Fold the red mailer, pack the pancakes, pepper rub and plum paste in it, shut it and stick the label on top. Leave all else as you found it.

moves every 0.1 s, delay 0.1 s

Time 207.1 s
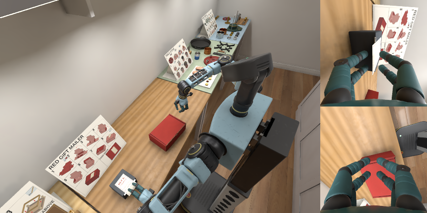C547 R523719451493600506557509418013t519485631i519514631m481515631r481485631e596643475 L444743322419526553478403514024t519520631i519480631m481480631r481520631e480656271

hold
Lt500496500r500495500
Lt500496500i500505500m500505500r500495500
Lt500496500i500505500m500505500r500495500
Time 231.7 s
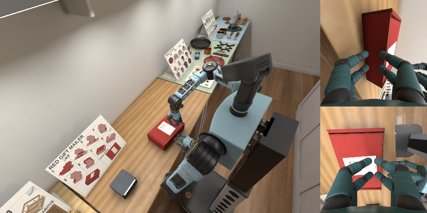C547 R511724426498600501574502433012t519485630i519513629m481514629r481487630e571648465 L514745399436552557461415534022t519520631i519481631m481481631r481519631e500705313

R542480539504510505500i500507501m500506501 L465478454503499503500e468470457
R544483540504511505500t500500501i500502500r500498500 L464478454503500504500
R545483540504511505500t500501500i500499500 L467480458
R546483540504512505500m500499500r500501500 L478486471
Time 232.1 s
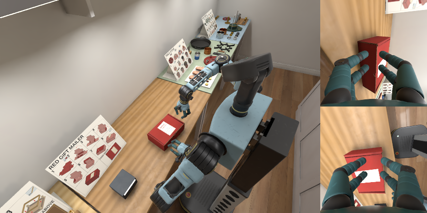C547 R527717441491599506564511424030t519477631i519523631m481523631r481477631e596641475 L501736382435548558464412532022t519520631i519481631m481481631r481519631e487692294

R542484536504511505500 L489493486501499502500
R529490525503508503500t500501500
Rm500499500r500501500 L500499499500499501500
R504499503501501500500t500501500i500499500m500498500r500501500
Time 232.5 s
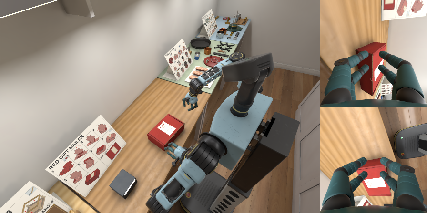C547 R539712451486598511555517418028t519478631i519522631m481522631r481478631e613640475 L498735378433547558465412531022t519520631i519481631m481481631r481519631e486689291

Rt500501500 L499500499
Rm500499500
hold
hold
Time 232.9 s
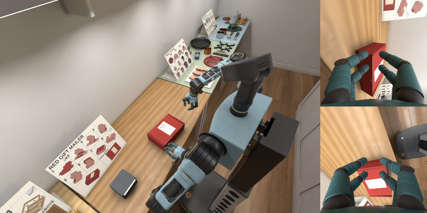C547 R538712451487598512555517418027t519479631i519521631m481521631r481478631e614640475 L498735378433547558465412531022t519520631i519481631m481481631r481519631e486689291

hold
hold
hold
hold
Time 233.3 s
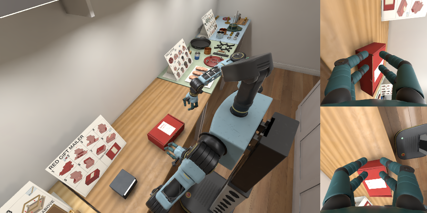C547 R538712451487598512555517418026t519479631i519521631m481521631r481478631e614640475 L498735378433547558465412531022t519520631i519481631m481481631r481519631e486689291

hold
hold
hold
hold
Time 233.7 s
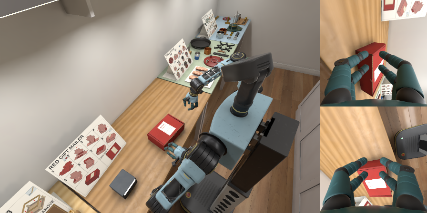C547 R538712451487598512555517418026t519479631i519521631m481521631r481478631e614640475 L498735378433547558465412531022t519520631i519481631m481481631r481519631e486689291

done
